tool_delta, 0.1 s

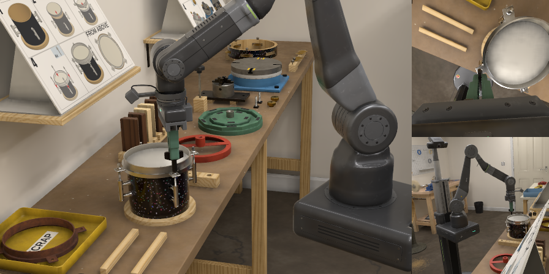R -92 591 1458, 0 100 0, -22 0 98, 5. Base. Camera 1618, -1 36 93, 100 3 0

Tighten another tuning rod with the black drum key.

R500500503500500500495 B500500500
